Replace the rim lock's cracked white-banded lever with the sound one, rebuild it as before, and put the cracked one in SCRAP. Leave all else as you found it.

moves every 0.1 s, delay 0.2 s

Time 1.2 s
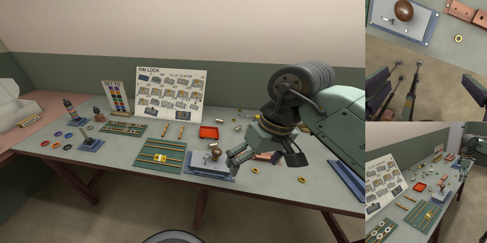C538 R549582303500600500599500515120e580555225

hold
B500501495
B501504483
B501507466
B502510450
B503512439
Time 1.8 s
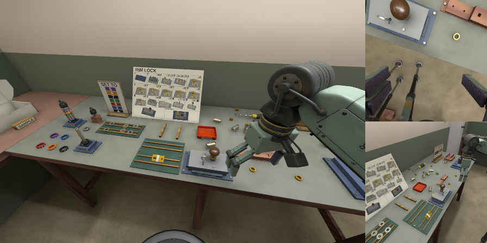C538 R549582303500600500599500515120e580555226

B503514434
B503514433
B503513439
B502510449
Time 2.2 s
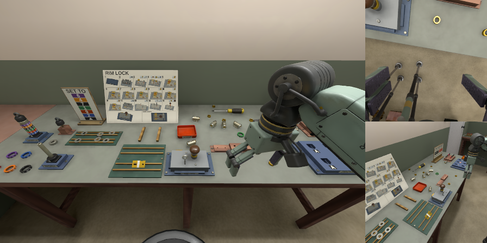C538 R549582302500600500599500515120e580555227

B501507463
B501504481
hold
hold
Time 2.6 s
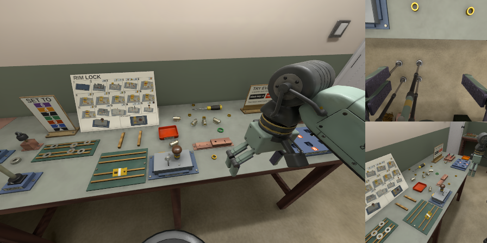C538 R549582303500600500599500515120e580555226

hold
hold
hold
R491501505500507500494
R480502510500516500483
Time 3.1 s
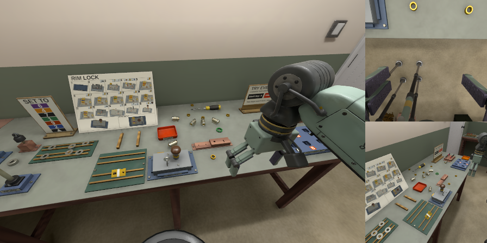C538 R549582303500600500599500515120e580555225

R468503517500526500500
R460503522500532500476e493470526
R456504523500535500500e497481539
R455504524501536500481e501495549
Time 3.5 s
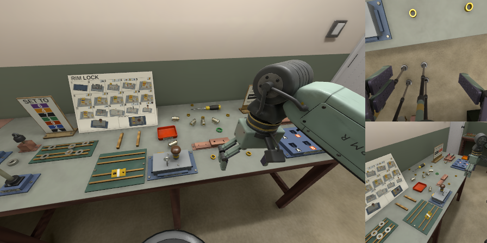C538 R541583307500600500600500494109e579548229

R454504524501537501500e500501555
R454504524500537501482e496502557
R454504524500537501500e491500557
R455504524501537501481e487498553
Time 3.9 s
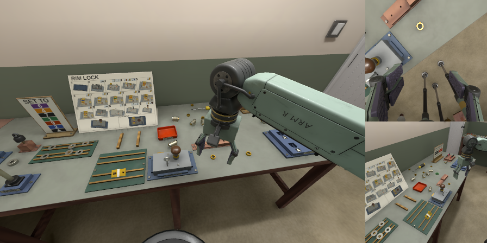C538 R523584317501600500584499445081e578543248

R455503524501537500500e483495551
R457503523501535500492e480495547
R466503518501527501500e482494534
R476502513501520501500e487498524
